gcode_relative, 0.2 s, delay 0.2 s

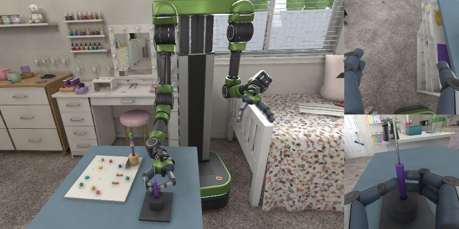R 760 -353 807, 93 -34 -10, -34 -94 0, 6, tips 0 -12 128, 12 12 130, -12 11 130. L 509 141 919, 75 -13 -64, -18 -98 0, 126, tips 0 75 145, 12 -74 147, -12 -74 147. Camera 1308 -350 1333, -91 11 -40, 13 99 -3

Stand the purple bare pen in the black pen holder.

T1 G91 G1 X0.1 Y0.2 Z-6.2 A0.0 B0.0 C0.0 S0.0
T1 M100 (thumb) 0.0 -1.9 1.4
T1 M100 (index) 0.0 -0.1 0.3
